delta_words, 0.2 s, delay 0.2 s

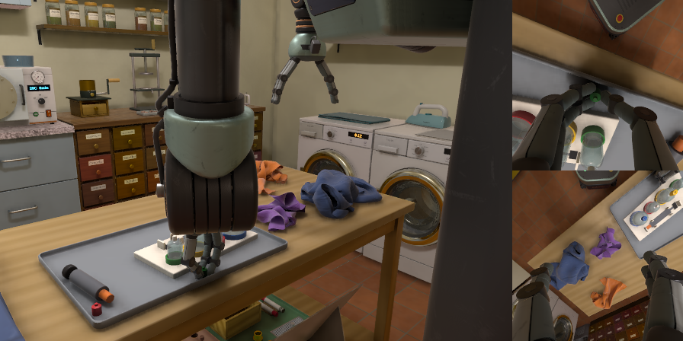R 121 88 987, 0 100 0, -99 0 -17, 126, tips 0 -75 146, 12 74 147, -12 74 147. L -100 408 721, 0 100 0, -50 0 -87, 5, tips 0 11 145, 12 -11 146, -12 -11 146. Base. Camera 429, 0 27 96, 100 -2 0

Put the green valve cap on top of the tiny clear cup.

R right 0t500500500i500500500m500500500 L left 1 up 21 away 1 ccw 2 close 5t500494497i500505498m500505498 B500500500
